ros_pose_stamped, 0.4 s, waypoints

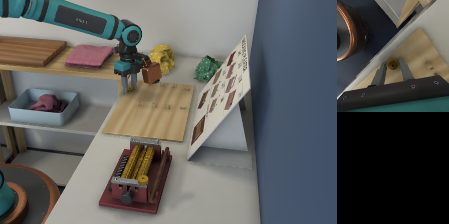R 423 463 24, 0 0 -100, 35 94 0, 36. Camera 984 -684 688, -28 81 -52, 94 34 2
pose: {position: {x: 0.4225, y: 0.4629, z: 0.0238}, orientation: {x: 0.175, y: 0.985, z: -0.001, w: 0.001}}
gripper: {position: 0.0362}

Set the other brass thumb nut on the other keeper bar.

pose: {position: {x: 0.4229, y: 0.4628, z: 0.0234}, orientation: {x: 0.179, y: 0.984, z: -0.001, w: 0.002}}
gripper: {position: 0.0003}
